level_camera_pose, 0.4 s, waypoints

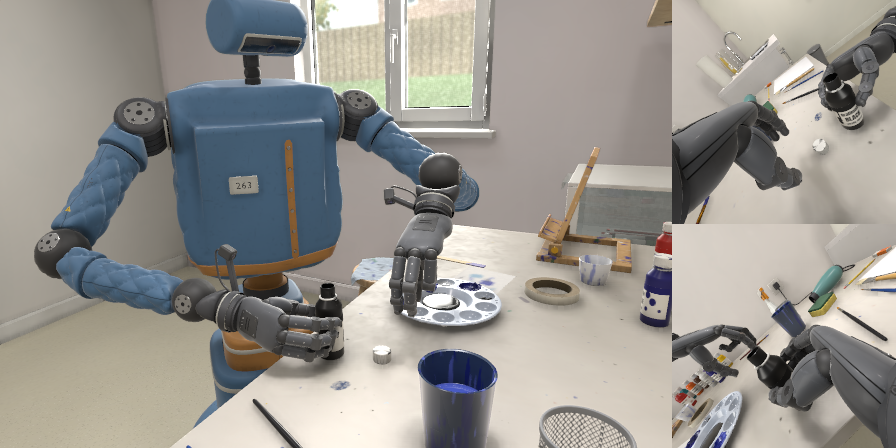R -31 341 653, 92 23 31, 32 1 -95, 36, tips 16 18 124, 26 70 125, 6 71 125, -15 69 121. L 104 308 651, -6 99 -15, 39 17 91, 56, tips 17 -11 124, 27 -82 125, 6 -85 125, -13 -40 66. Camera 404, -1 27 96, 100 4 0
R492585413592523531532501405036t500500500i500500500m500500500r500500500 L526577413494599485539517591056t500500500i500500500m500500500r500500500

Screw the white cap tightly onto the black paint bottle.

R492586413592522532532501405021t503529493i499482495m500491497r500497499 L519581411498600495524506597043t500493500i500504500m500506500r500499499
